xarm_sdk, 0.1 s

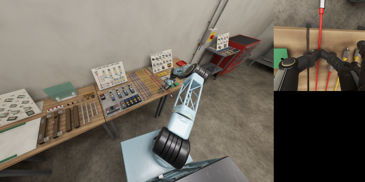R 730 -474 882, -2 15 -99, -20 97 15, 0, tips 0 -8 173, 30 98 175, 0 8 178, -30 98 175. Base. Head -17 49. Camera 14 181 1835, 63 -20 -75, -30 -96 0
arm.set_servo_cartesian([730.0, -473.6, 882.3, 171.2, 0.7, -168.7])
arm.set_gripper_position(0)
arm.move_thumb(0.0, -8.1, 173.0)
arm.move_index(30.3, 97.9, 175.1)
arm.move_middle(0.0, 7.6, 178.1)
arm.move_ring(-30.3, 97.9, 175.1)
base.move(0.0, 0.0, 0.0)
head.move(-17.2, 48.7)

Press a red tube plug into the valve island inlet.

arm.set_servo_cartesian([702.2, -478.7, 875.1, 170.6, 0.2, -168.7])
arm.set_gripper_position(3)
arm.move_thumb(0.0, 10.8, 163.6)
arm.move_index(30.3, 94.8, 176.1)
arm.move_middle(0.0, -29.9, 154.9)
arm.move_ring(-30.3, 94.8, 176.1)
base.move(-0.1, 0.0, 0.0)
head.move(-17.1, 48.7)
